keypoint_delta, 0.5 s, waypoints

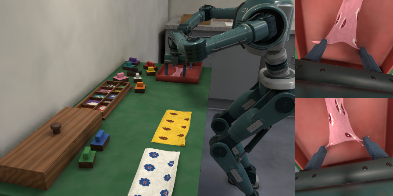R 204 471 1574, -1 100 -4, -96 0 28, 92. L 147 471 1384, 1 100 3, 96 0 -29, 82. Base. Camera 490, 0 40 92, 100 0 0

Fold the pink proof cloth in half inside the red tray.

R503521507508499509499501509 L498519493511498490492502492 B500500500
